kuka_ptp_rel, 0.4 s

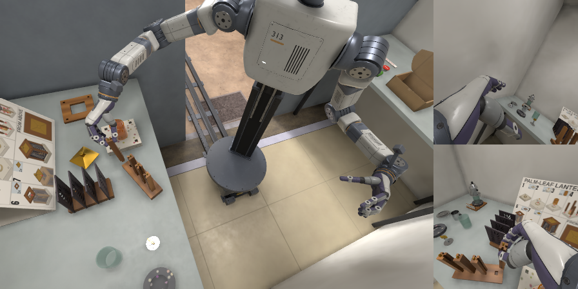R joints -8 57 11 107 53 -52 56, 535 -434 200, 31 48 -82, 83 -56 0, 13, tips 16 33 124, 20 61 126, 4 61 126, -13 54 122, -28 57 109. L joints -23 14 44 113 116 -62 -13, 384 360 257, 43 -88 -19, -85 -34 -40, 96, tips 15 12 123, 21 -106 124, 4 -106 125, -13 -107 122, -28 -104 102. Torso joints 788. Base. Camera 783 -21 855, -52 -10 -85, -38 92 12

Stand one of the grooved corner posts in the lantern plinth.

R: PTP_REL {A1 2.00, A2 -3.57, A3 2.17, A4 1.90, A5 -15.12, A6 -8.22, A7 15.86}
R: GRIP(0.0)
